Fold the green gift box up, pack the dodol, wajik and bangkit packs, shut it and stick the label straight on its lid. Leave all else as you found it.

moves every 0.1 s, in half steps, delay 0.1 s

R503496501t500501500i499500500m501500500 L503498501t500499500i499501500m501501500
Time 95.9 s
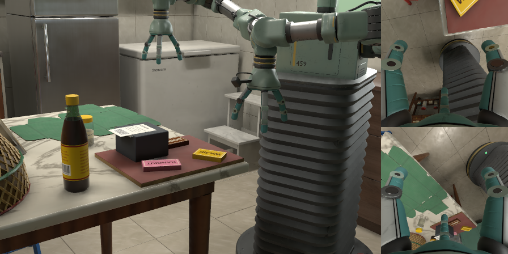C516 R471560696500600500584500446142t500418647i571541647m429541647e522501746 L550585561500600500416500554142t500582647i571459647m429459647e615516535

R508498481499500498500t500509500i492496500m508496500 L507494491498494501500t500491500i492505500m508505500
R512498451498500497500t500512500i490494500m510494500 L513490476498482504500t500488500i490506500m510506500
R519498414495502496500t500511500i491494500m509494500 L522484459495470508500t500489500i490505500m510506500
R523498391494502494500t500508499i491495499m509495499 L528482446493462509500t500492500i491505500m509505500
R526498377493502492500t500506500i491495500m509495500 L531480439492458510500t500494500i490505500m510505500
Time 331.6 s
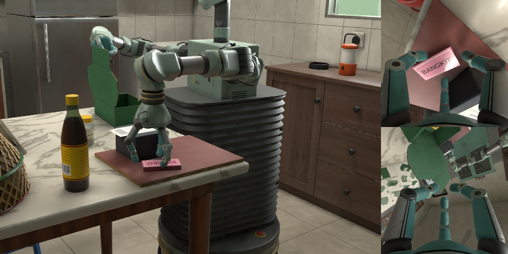C516 R412559718526519405557418499026t500479647i518510647m482510647e439567827 L476606535500600500402500480074t500545647i539477646m461478647e533547577

hold
hold
Lt500496500i497502500m504502500
Lt500488500i490506500m511506500
Lt500488500
Lt500487500i490506500m511506500
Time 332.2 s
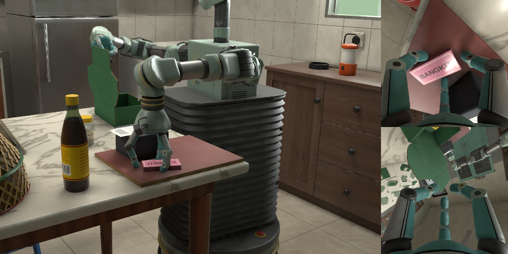C516 R412559718526519405557418499026t500479647i518510647m482510647e439567827 L476609535500600500402500480067t500541647i536479646m464480647e534549576

Lt500494500i501500500m501500500
Lt500497499i496502499m504502499
L503498501t500495498i492504498m509505497
Lt500493497i486507496m513508495
hold
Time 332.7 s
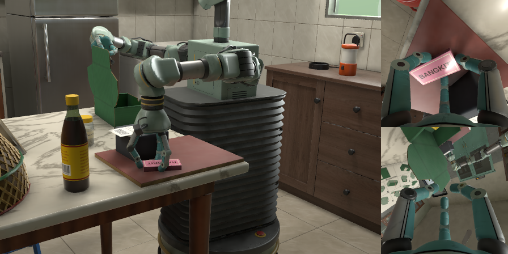C516 R412559718526519405557418499026t500479647i518510647m482510647e439567827 L476609535500600500402500480054t500532647i532482647m469483647e534549576

Lm512506496
hold
Lm512505497
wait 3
Li488505497m513504497
hold
hold
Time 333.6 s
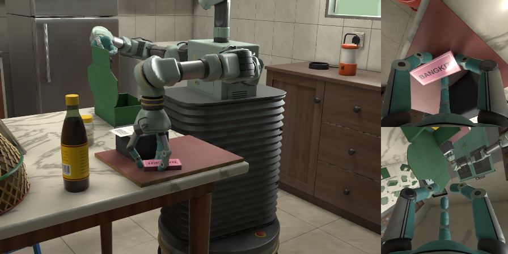C516 R412559718526519405557418499026t500479647i518510647m482510647e439567827 L476609535500600500402500480052t500532646i531483646m470483647e534549576

L503494501
L503474501
L501448502
L501416502
L502398503
L502394503i487505496m513505496
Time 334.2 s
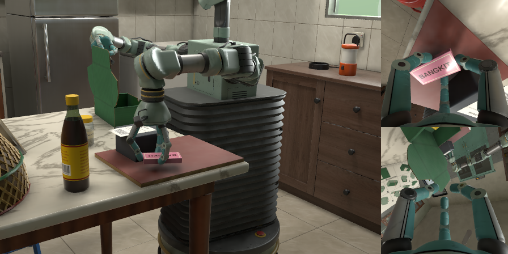C516 R412559718526519405557418499026t500479647i518510647m482510647e439567827 L476601535500600500402500480052t500532646i531482646m470483647e533545577

L502404503
L501438502
L503470501
hold
L503498501
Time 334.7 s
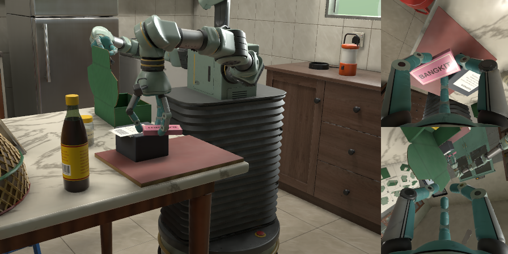C516 R412559718526519405557418499026t500479647i518510647m482510647e439567827 L476584535500600500402500480052t500532646i531482646m470483647e529536581

hold
Li486504496m513504496
L502498508500502500500
L498498536500512500500
L494496569500524500500
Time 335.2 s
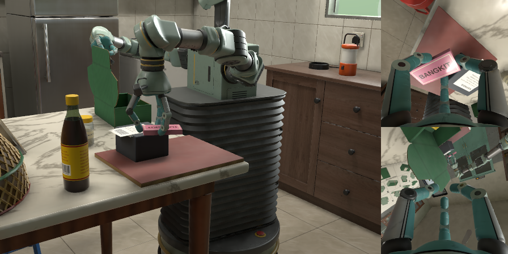C516 R412559718526519405557418499026t500479647i518510647m482510647e439567827 L476584536500600500402500481052t500531646i531482646m470483647e529536581

L492494603500534500500
L489494621500540500500
L488494631501544502500
L487496634503546501500
L487494634503546501500
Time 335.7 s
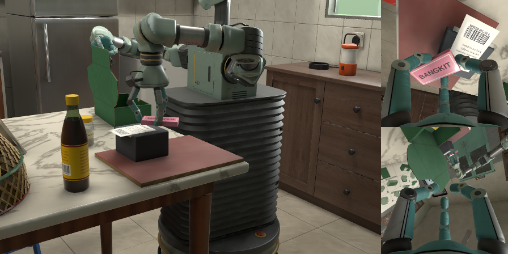C516 R412559718526519405557418499026t500479647i518510647m482510647e439567827 L473584559500600499400500509052t500531646i531482646m470483647e540534579

L486494632502544499500
L486494632500544500500
L486494632500544500500
L486496632502546499500
L486494632502546499500
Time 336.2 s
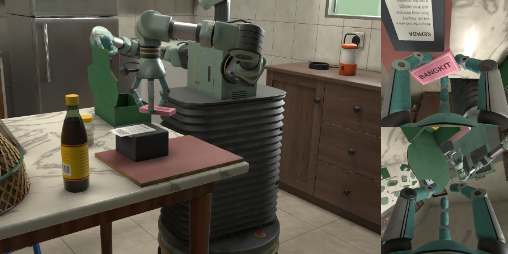C516 R412559718526519405557418499026t500479647i518510647m482510647e439567827 L470583589500600499409500543052t500531646i531482646m470483647e540532580

L488496631503544501500t500495499i487504496m514503496
L488494631503544501500
L485496630503544501500e437480526
L482496630500546500500
L474498628500546500500
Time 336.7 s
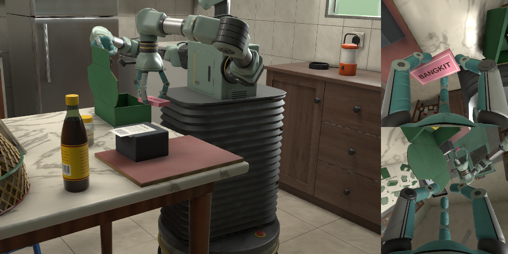C516 R412559718526519405557418499026t500479647i518510647m482510647e439567827 L466582619500600500430500571052t500531646i531482646m471482647e529528584

L465500624500546500500
L452504618503544501500
L442506614503544501500
L436506611503544501500
L433506610501546502500
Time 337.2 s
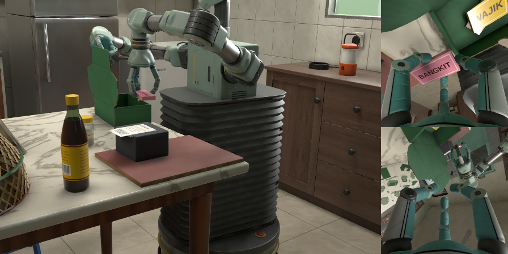C516 R412559718526519405557418499026t500479647i518510647m482510647e439567827 L456583646500600500459500591052t500531646i531482646m471482647e508524595

L432508608500546500500
L431510607500544500500
L435516602501542502500
L442528591501538502500
L462550560501526502500
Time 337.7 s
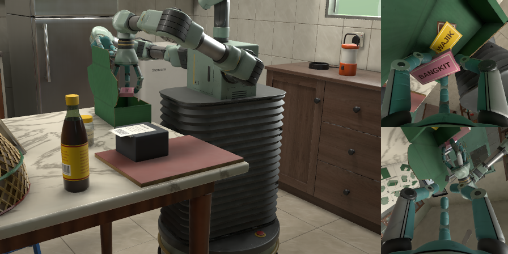C516 R412559719526519405557418499026t500479647i518510647m482510647e439567827 L440586671501600500493500600052t500531646i531482646m471482647e487524615

L481568530
L497568507501504502500t500497499i486503496
L502554499
L502538499
L503528501
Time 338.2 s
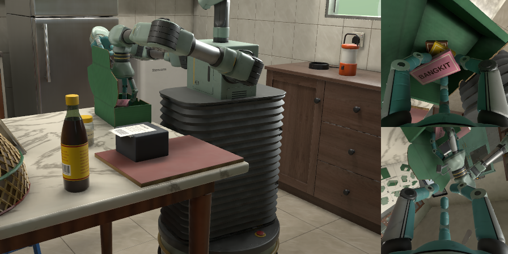C516 R412559718526519405557418499026t500479647i518510647m482510647e439567827 L436600677500600500502500600052t500531646i531481646m471482647e479532621

L503516501
hold
L503500498
hold
hold
hold
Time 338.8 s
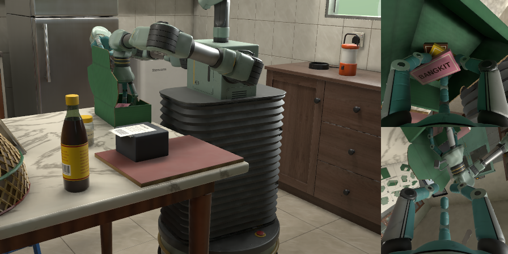C516 R412559719526519405557418499026t500479647i518510647m482510647e439567827 L436603677500600500502500600052t500531646i531481646m471482647e478535621

hold
L503496498
hold
hold
L503496498
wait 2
Lt500498499i493502498m507502498
Lt500501500i499500500m501500500
Lt500502500i501499500m499499500
Lt500503500i502499500m498499500
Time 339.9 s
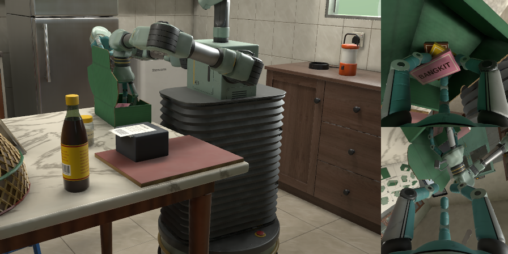C516 R412559718526519405557418499026t500479647i518510647m482510647e439567827 L436603676500600500502500600053t500532646i532481646m470482647e479535620

Lt500504500i503498500m497498500
Lt500508500i506497500m494497500
Lt500507500m495498500
Li502499500
Li499501500m499500499
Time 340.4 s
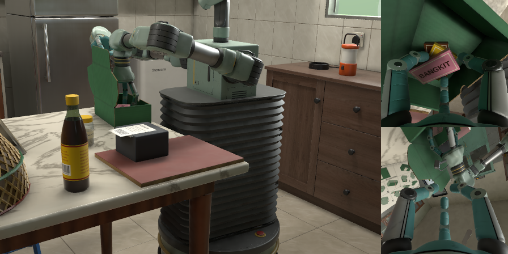C516 R412559718526519405557418499026t500479647i518510647m482510647e439567827 L436603676500600500502500600067t500539646i537478647m464479647e479535620

Lt500501500
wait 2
L503482501
L503456501
L505426497
L509408492503498501500
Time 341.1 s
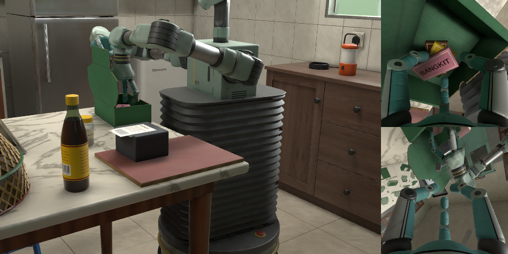C516 R412559718526519405557418499026t500479647i518510647m482510647e439567827 L436599676500600500502500600068t500542646i536479647m464479646e479533621

L522406478505494501500t500492500i493504500m507504500
L538410459509488504500t500489500i490506500m510506500
L556420441512484504500t500489500i490506500
L570428426516480504500t500489500i490506500m510506500
L576436420517478506500t500489500i490506500m510505500
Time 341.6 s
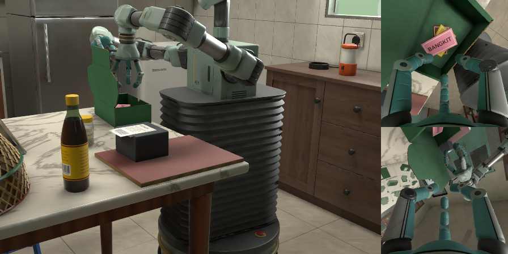C516 R412559719526519405557418499026t500479647i518510647m482510647e439567827 L443579669498600506494494600047t500531646i527484647m472484646e489523614

L578440416519476505500t500498500i496502499m503501500
L578442416519476505500t500490496i486508494m513507495
L575442415521474504500t500497500i497502500m503502500
L567448418523474503500t500491497i490506496m510506496
L555456420525472503500t500502503i503498503m497499503
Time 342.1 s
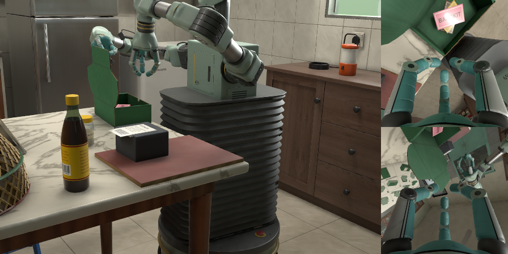C516 R412559718526519405557418499026t500479647i518510647m482510647e439567827 L460566650491598520476478595022t500520645i515491645m484490645e513523593

L541466429527470502500t500497499i494503498m505503498
L528472434529468501500t500490496i487507494m513508494
L520478439529470499500t500502501i504498502m497499502
L514482442531470498500
L510486443531470498500m490494505
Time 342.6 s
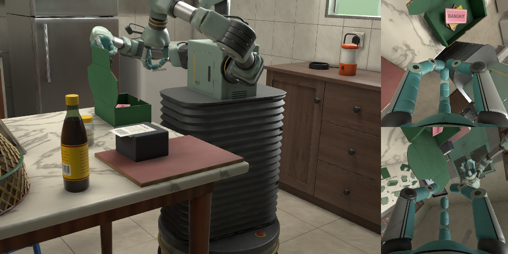C516 R412559718526519405557418499026t500479647i518510647m482510647e439567827 L467559635483591538456458580010t500515644i510494643m489494643e533531582

L504488444531470498500
L493494441529472499500
L482498439531472498500
L462508437531474498500
L439518434530474496500
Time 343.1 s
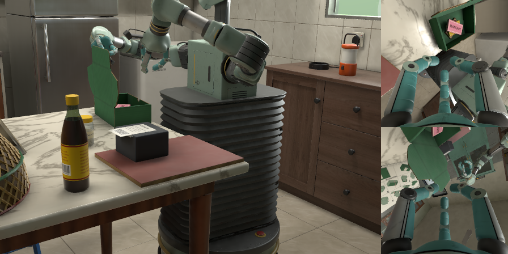C516 R412559718526519405557418499026t500479647i518510647m482510647e439567827 L465557623474580554439443555026t500521647i518490647m482490647e542539577

L418528433530478496500
L406534433527478495500
L409532438525482495500
L420528445523484496500
L444520461517488497500
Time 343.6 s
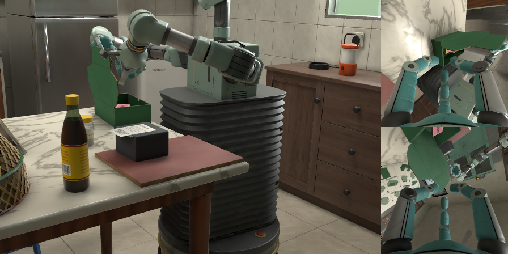C516 R412559718526519405557418499026t500479647i518510647m482510647e439567827 L446564608467568566429436531026t500521647i518490647m482490647e533547577

L472510480
hold
hold
hold
L502498499
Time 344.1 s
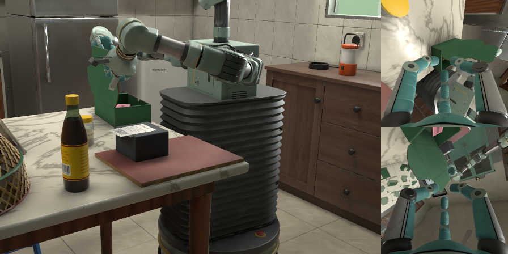C516 R412559718526519405557418499026t500479647i518510647m482510647e439567827 L440566604465564568428435524026t500521647i518490647m482490647e527549578

hold
hold
B497497500
B489489502
B480479503
